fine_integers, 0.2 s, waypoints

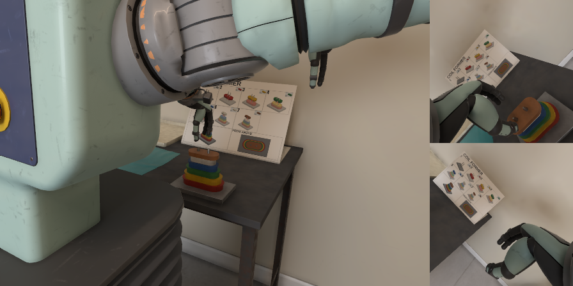R 451 -301 331, 0 0 -100, 100 0 0, 40, tips 12 13 104, 18 65 105, 3 66 106. L 419 -33 169, 1 1 -100, -100 1 -1, 47, tips 13 -10 105, 18 -69 106, 4 -69 106. Base. Camera -226 -376 407, 85 40 -34, 44 -90 3
45055,-30091,33069,-22194,-22193,-58,3982,1240,1303,10415,1787,6524,10516,313,6568,10580,41872,-3345,16902,-22044,22175,89,4656,1274,-987,10472,1788,-6900,10578,368,-6906,10554,0,0,0

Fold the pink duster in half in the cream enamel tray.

45037,-30038,33094,-22202,-22206,-31,3990,1251,1235,10420,1781,6502,10513,317,6573,10576,41851,-3300,16909,-22059,22188,66,4643,1257,-1001,10473,1785,-6888,10579,372,-6918,10552,315,1789,-19
